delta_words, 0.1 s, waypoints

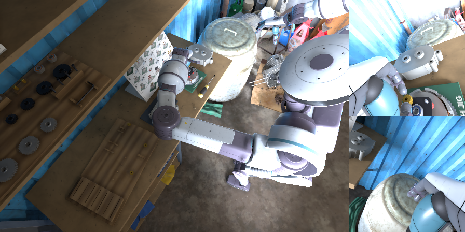R 560 1033 1072, 1 100 0, -68 0 73, 119, tips 21 -14 152, 30 130 154, 6 130 155. L 30 1087 889, 0 100 0, -19 0 -98, 8, tips 24 -38 133, 26 -79 135, 8 -54 93. Base. Camera 1185, -5 90 43, 100 5 0

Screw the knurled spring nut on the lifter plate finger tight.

R right 0t500500500 L near 2 ccw 31 open 1t500500500i501500500m500500499 B500499500
